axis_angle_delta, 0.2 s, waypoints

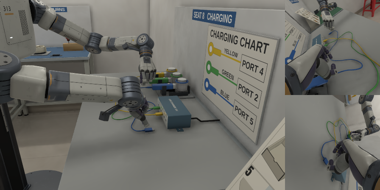R 635 -124 33, 46 26 -85, -46 89 2, 14, tips 17 26 107, 17 68 107, 6 44 74, -10 40 66, -21 39 60. L 595 165 72, -10 -9 -99, -29 96 -6, 10, tips 17 -29 106, 17 -65 108, 6 -44 74, -10 -40 66, -21 -39 60. Base. Camera 711 -848 435, -10 92 -38, 99 11 -1

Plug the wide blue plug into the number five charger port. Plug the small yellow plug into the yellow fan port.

right position: 0.4 0.2 0.3; rotation: 0.00 0.00 1.00 5.0; thumb: 0.0 0.0 0.0; index: 0.0 0.0 0.0; middle: 0.0 0.0 0.0; ring: 0.0 0.0 0.0; little: 0.0 0.1 -0.1
left position: 0.0 0.0 0.0; rotation: -0.88 -0.47 0.10 0.2; gripper: 1.0; thumb: 0.0 -0.1 0.1; index: 0.0 0.1 0.0; middle: 0.0 0.0 0.0; ring: 0.0 0.0 0.0; little: 0.0 0.0 -0.1
base: 0.0 0.0 0.0
